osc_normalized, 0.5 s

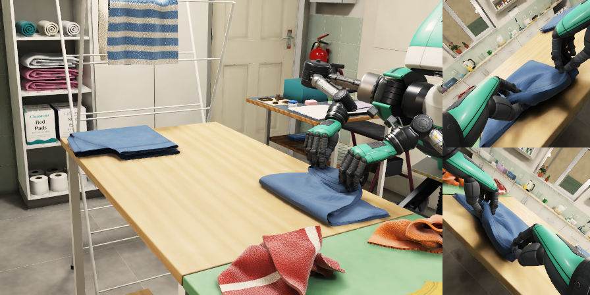R 527 -92 39, 26 19 -95, 92 26 30, 0, tips 18 52 120, 23 61 127, 4 52 122, -12 51 122, -28 53 109. L 563 53 37, 25 -18 -95, -90 31 -30, 1, tips 22 -43 122, 30 -62 127, 4 -58 126, -13 -51 121, -27 -53 109. Base. Camera 1452 899 478, -49 -82 -29, -86 50 3

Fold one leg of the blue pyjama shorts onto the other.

[-0.084, -0.006, 0.011, -0.050, 0.197, -0.010, 0.57, -0.028, -0.261, 0.084, 0.004, 0.143, 0.037, -0.004, 0.097, 0.023, 0.000, 0.070, -0.001, 0.000, 0.065, 0.000, -0.086, 0.018, 0.012, 0.071, 0.201, 0.035, 0.56, -0.038, 0.257, 0.088, 0.002, -0.150, 0.039, -0.003, -0.102, 0.025, 0.001, -0.074, -0.001, -0.002, -0.075, 0.000, 0.000, 0.000, 0.000]
